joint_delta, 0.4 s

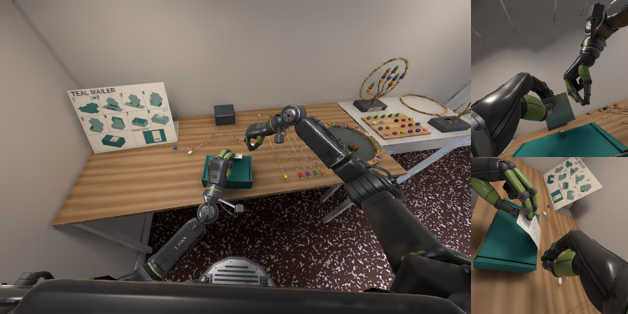R joints 57 23 -51 75 77 -68 -35, 564 -52 926, 3 8 -100, 33 94 9, 0, tips 15 42 124, 24 50 125, 7 51 125, -10 41 61, -21 41 55. L joints -1 13 -37 105 -102 -28 120, 492 31 944, 88 -33 -35, -39 -10 -91, 0, tips 16 -45 122, 23 -57 124, 6 -58 124, -10 -43 56, -22 -42 51. Torso joints 453. Base. Head 2 50. Camera 100 2 1417, 64 2 -77, 4 -100 0

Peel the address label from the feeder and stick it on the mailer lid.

Rt500504499i500497499m500498499r500500500l500500500 L495498486481473465520501t500495498i500503499m500501500r500500500l500500500 B500500500
